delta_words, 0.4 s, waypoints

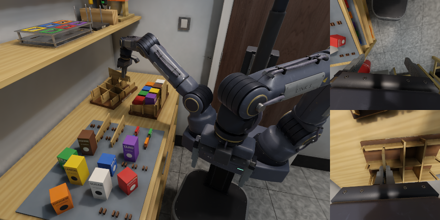R -255 524 1152, -17 98 6, -36 0 -93, 5. L 151 387 296, 0 100 0, 90 0 -44, 110. Base. Camera 655, 3 57 82, 100 -5 0

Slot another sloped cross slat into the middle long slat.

R down 11 near 1 close 5 L right 0 B500500500
